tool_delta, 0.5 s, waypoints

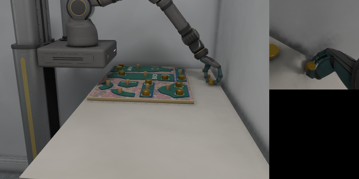R 345 344 1193, 0 100 0, 89 0 -45, 25, tips 13 20 105, 18 57 106, 4 56 106. Base. Camera 365, 0 31 95, 100 0 0

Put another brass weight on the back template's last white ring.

R500499474500500500485t501512497i499493498m500496499 B500500500
